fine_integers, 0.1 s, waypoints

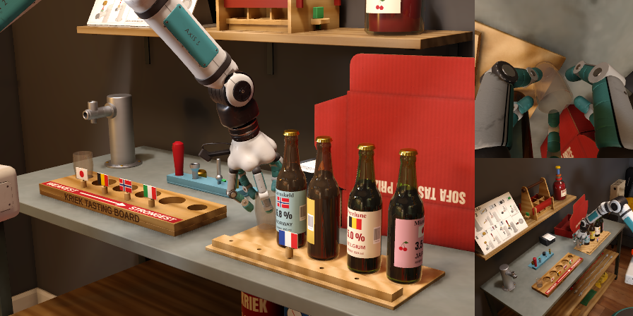R 682 -238 81, 33 -10 -94, 74 -59 32, 61, tips 0 -38 147, 37 -12 146, 23 32 146, -23 31 147, -37 -12 146. Camera -522 -933 510, 82 52 -24, 53 -85 -2
68230,-23846,8103,25762,12814,3644,6144,0,-3834,14658,3678,-1195,14642,2289,3175,14640,-2278,3124,14657,-3729,-1217,14617

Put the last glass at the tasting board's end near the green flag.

68198,-23831,7609,25762,12809,3655,4966,0,-3154,14657,3151,-1063,14641,1886,2631,14640,-1885,2597,14656,-3184,-1084,14617
